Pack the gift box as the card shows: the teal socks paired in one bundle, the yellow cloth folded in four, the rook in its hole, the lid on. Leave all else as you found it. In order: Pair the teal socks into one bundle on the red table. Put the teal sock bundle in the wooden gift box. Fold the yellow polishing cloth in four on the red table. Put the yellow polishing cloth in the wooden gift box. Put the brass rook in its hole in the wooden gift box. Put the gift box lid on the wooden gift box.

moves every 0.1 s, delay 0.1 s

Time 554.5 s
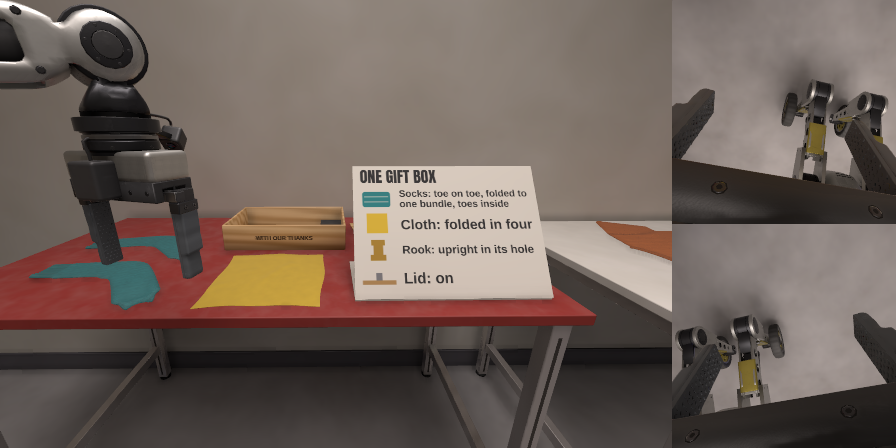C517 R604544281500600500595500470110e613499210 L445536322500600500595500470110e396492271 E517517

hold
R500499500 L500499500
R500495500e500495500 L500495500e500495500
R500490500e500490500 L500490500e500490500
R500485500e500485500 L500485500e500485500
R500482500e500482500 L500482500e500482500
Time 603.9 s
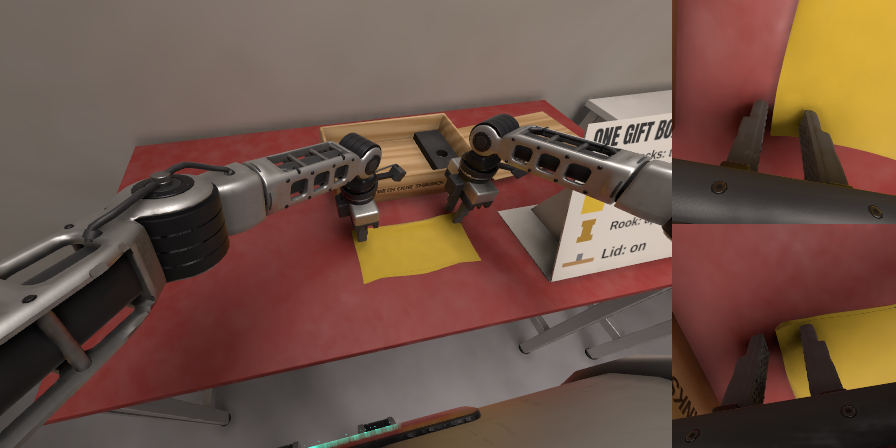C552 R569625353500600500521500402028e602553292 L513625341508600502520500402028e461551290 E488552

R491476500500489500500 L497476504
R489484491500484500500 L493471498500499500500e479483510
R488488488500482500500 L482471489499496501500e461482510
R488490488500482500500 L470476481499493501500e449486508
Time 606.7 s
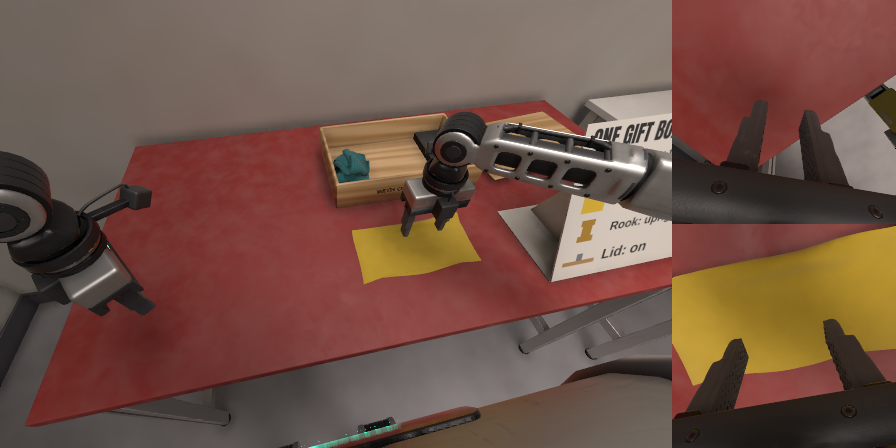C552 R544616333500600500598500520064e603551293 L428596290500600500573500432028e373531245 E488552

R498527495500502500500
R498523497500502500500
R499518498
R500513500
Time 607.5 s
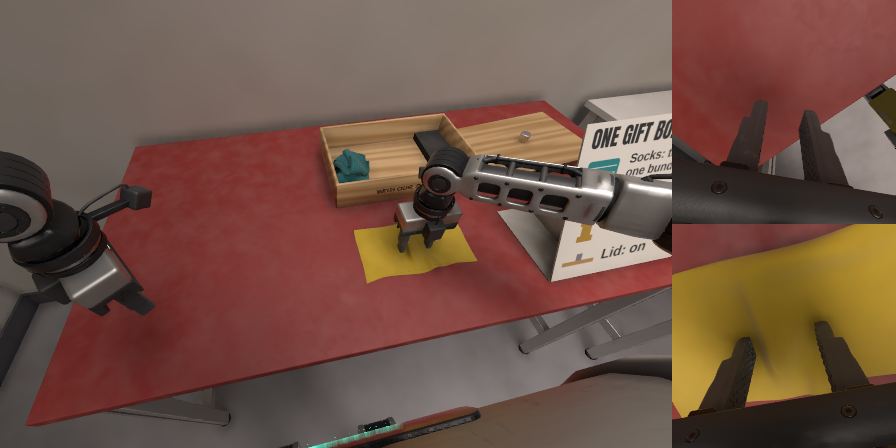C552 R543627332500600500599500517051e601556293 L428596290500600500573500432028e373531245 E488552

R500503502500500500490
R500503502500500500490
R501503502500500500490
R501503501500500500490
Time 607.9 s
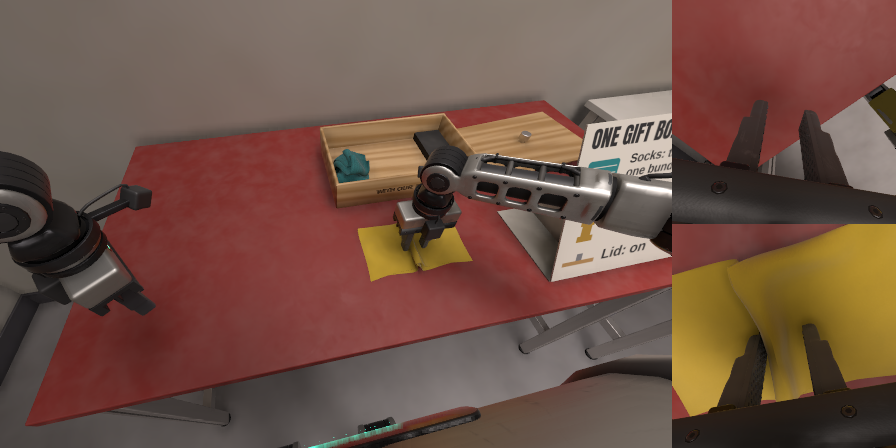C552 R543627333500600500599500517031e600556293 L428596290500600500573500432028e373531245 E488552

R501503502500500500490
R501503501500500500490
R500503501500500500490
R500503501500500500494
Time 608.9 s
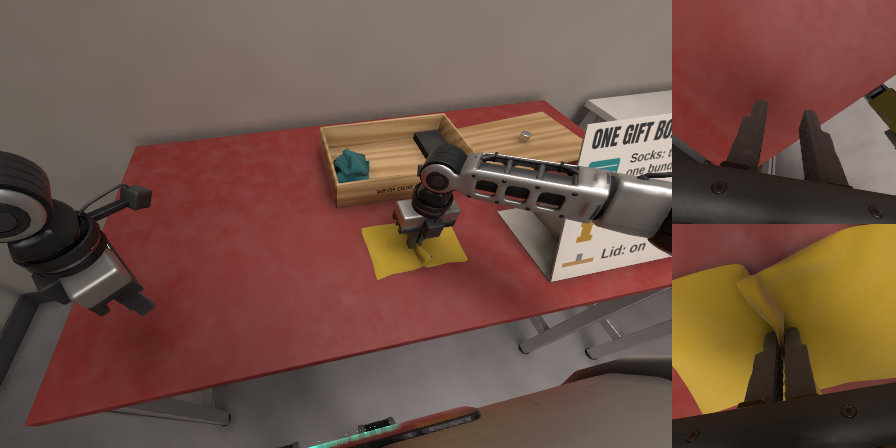C552 R542627333500600500599500517003e600556293 L428596290500600500573500432028e373531245 E488552

R502458504502500500495
R502451507503500501500e508479502
R504450513505499501500
R506451518507499501500
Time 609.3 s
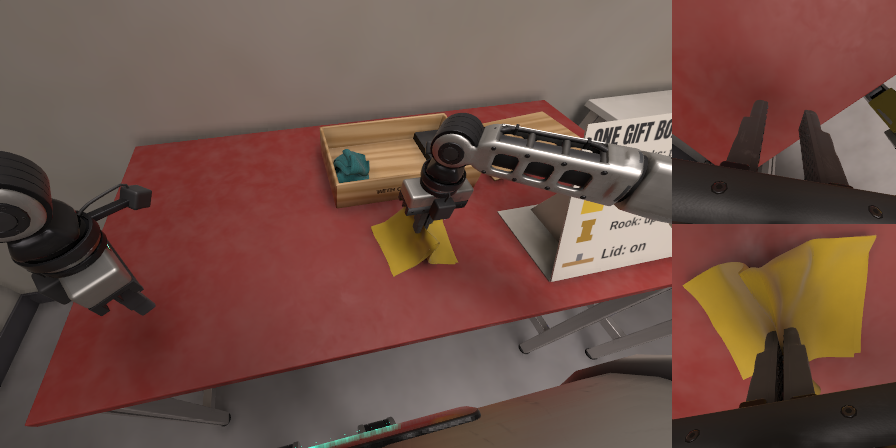C552 R543609336499600504598500517003e604548293 L428596290500600500573500432028e373531245 E488552

R508452520508499502500
R508452522508500502500
R508453525508500502500
R510457529509499501500
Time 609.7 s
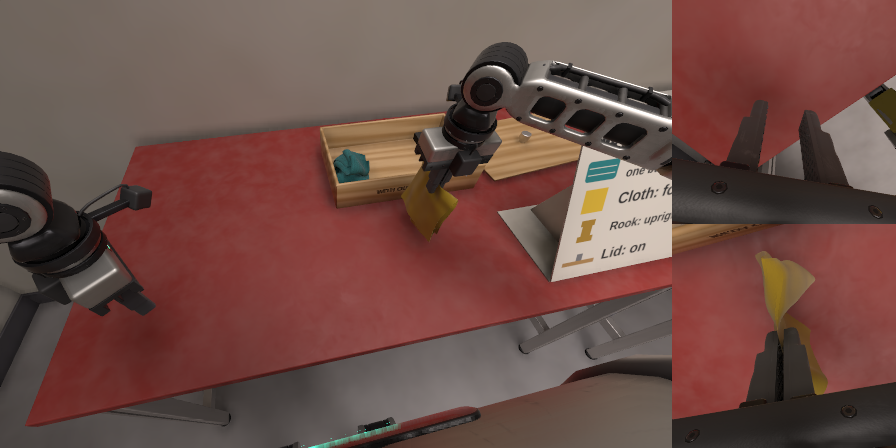C552 R547587345496599516598501518003e606541294 L428596290500600500573500432028e372531245 E488552

R514467535508499501500
R517477542506500501500
R518488548505500501500
R518496550504500500500e487496513
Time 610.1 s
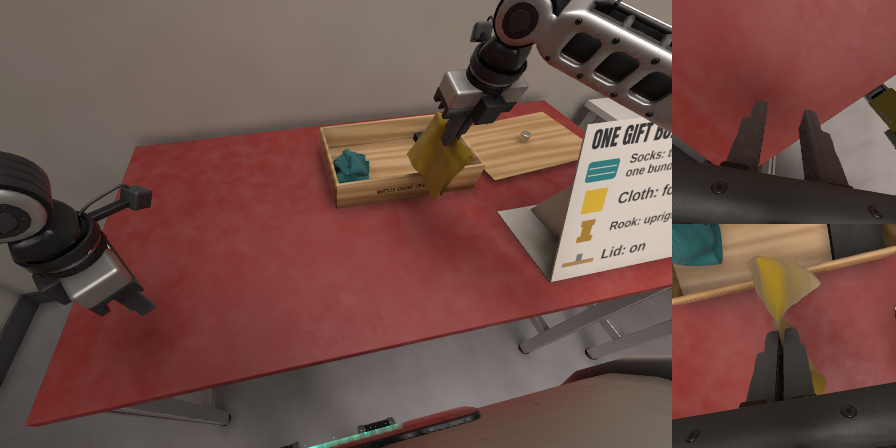C552 R553574361494596526598501519003e603538297 L428596290500600500573500432028e372531245 E488552

R519500550504500500500e485496514 Le500497500
R519501550504500500500
R518504550504500501500
R516509549504500500500
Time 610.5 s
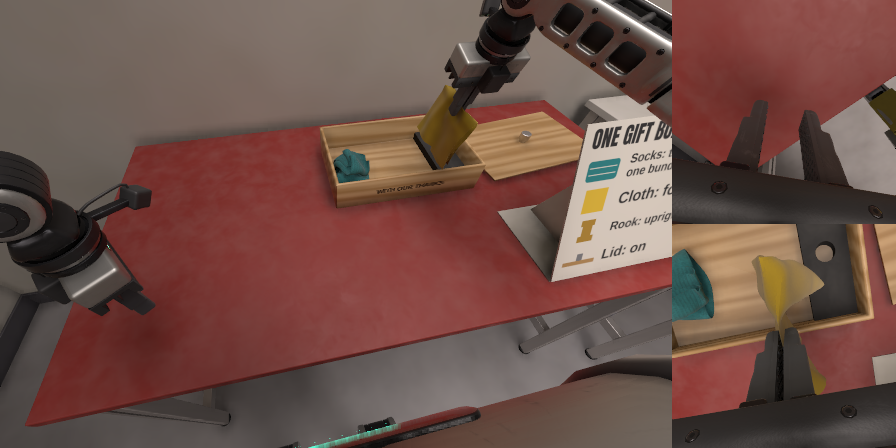C552 R562574383493595530598501519003e595536304 L428596290500600500573500432028e372530245 E488552

R511522542504500500500
R504535532
R499540521
R494538513
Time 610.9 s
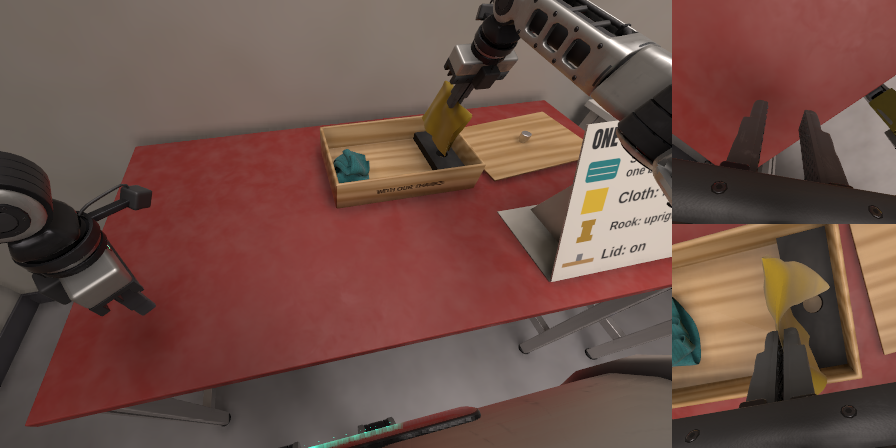C552 R566585399492594533598501520003e582539311 L428596290500600500573500432028e372530245 E488552

R489531505
R485524499
R481522496
R477524495
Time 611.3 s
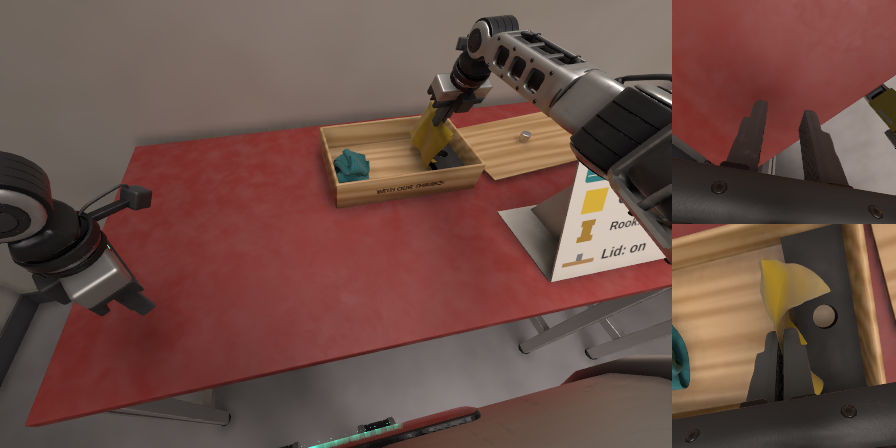C552 R561597401493594534598500519003e578544311 L428596290500600500573500432028e373530245 E488552

R472527494
R469528494
R468528493e487510501
R468527493
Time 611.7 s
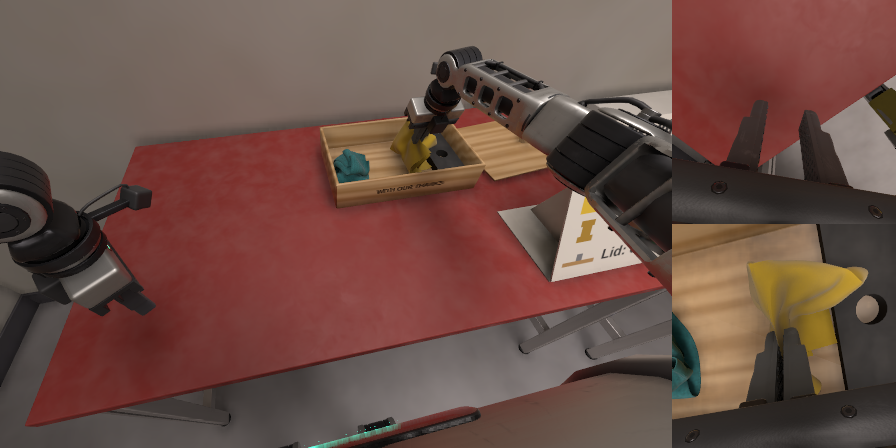C552 R548609399493594534598500519003e573550312 L428596290500600500573500432028e373531245 E488552

R469526494
R470526494
R475522494
R480516495
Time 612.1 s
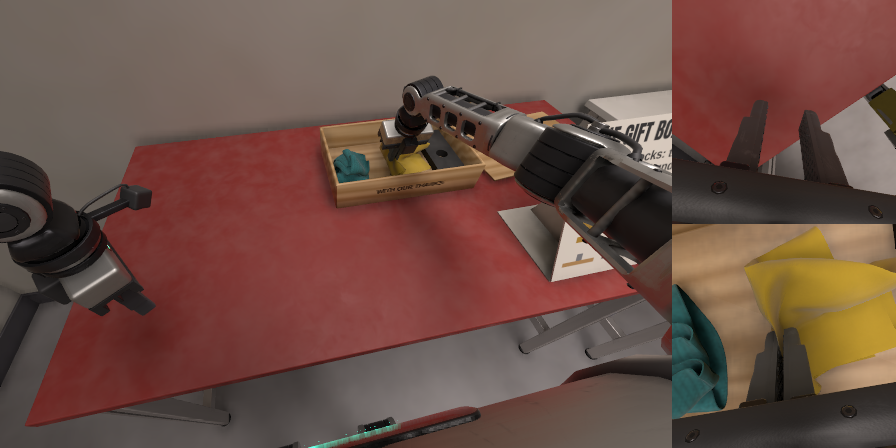C552 R535620396493594534598500519003e565555312 L428596290500600500573500432028e373530245 E488552

R485508497
R487503497500500500526
R492500498
hold
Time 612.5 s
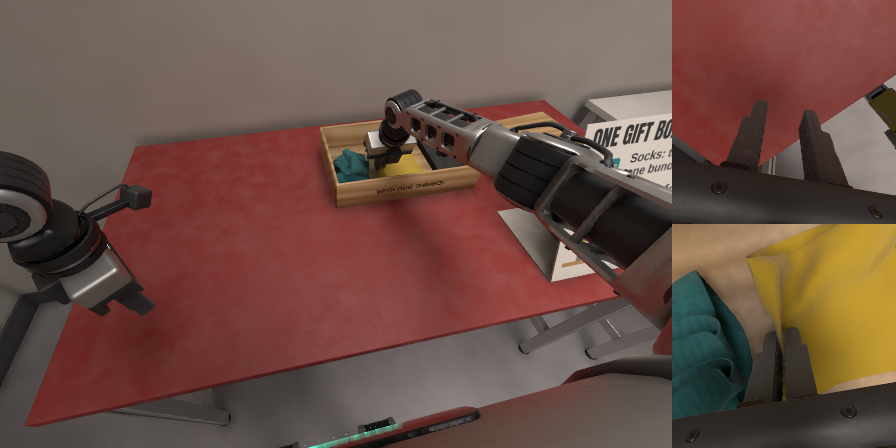C552 R528623394493594534598500519029e561556312 L428596290500600500573500432028e373530245 E488552

hold
R500499500
hold
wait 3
R498486499500502500500
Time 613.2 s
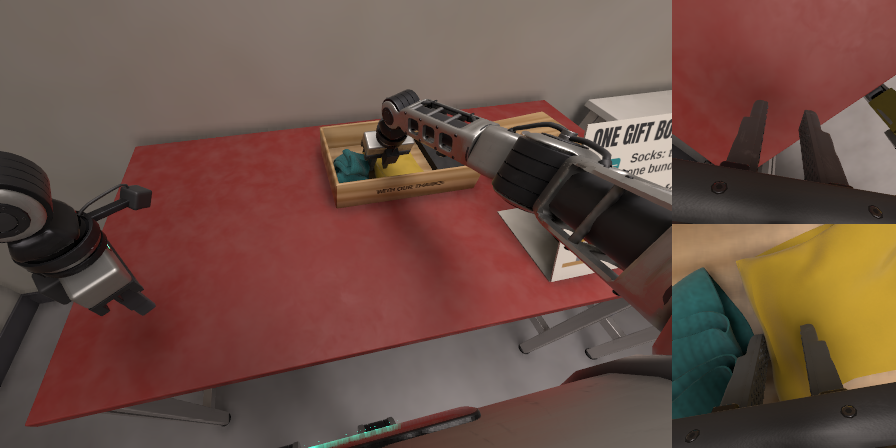C552 R528623394493594534598500519029e562556312 L428596290500600500573500432028e373530245 E488552

R496471497500506500500
R499463495500512500500
R504462493500516500500
R507463492501518500500e515486502
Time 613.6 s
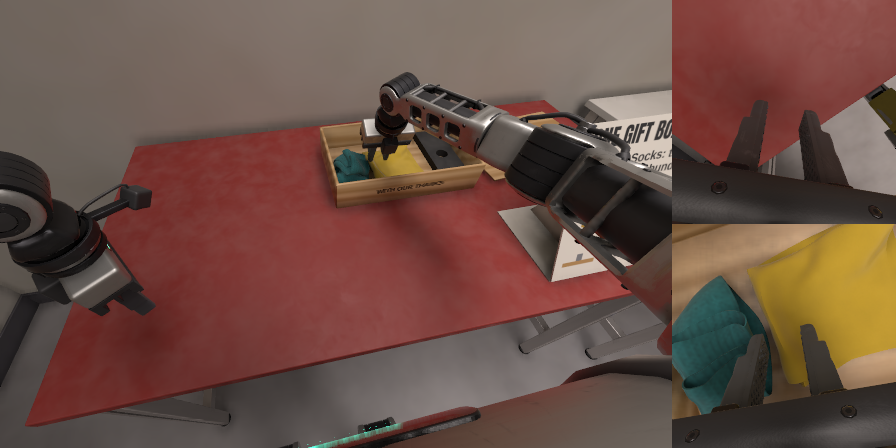C552 R528611393498594535600500507029e567551313 L428596290500600500573500432028e373530245 E488552

R509465492501519499507e512484502
R512469493500519499500
R515472495500518500515
R518476496500518500500
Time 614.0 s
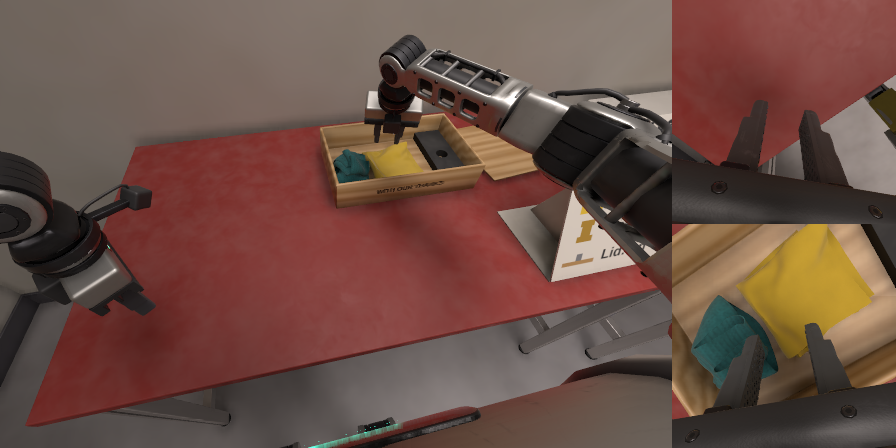C552 R532596389508593535598499479045e572545313 L428596290500600500573500432028e373531245 E488552

R521479496500519500510
R522480497500519500500
R522480497500518500510
R522480497500518500500
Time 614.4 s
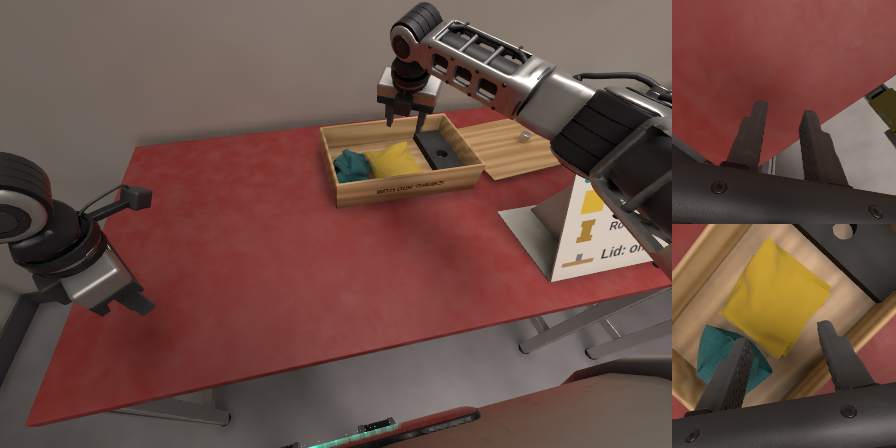C552 R541586388518593532588500452065e575542313 L428596290500600500573500432028e373531245 E488552

R522480497500518500510
R522480496500518499500
R522480496500519499510
R522480496500519500500
